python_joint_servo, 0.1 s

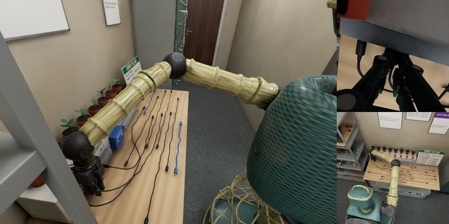R joints 107 0 63 73 -65 -70 62, 800 215 70, 0 1 -100, 5 -100 0, 12. Torso joints 563. Base. Camera 487 494 652, 13 -82 -55, -98 -17 3
arm.servo_j([1.863, -0.005, 1.102, 1.269, -1.132, -1.229, 1.080])
arm.gripper.move(0.012)
torso.move(0.563)
base.move(0.000, 0.000, 0.000)

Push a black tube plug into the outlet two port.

arm.servo_j([1.864, -0.009, 1.101, 1.269, -1.129, -1.236, 1.081])
arm.gripper.move(0.029)
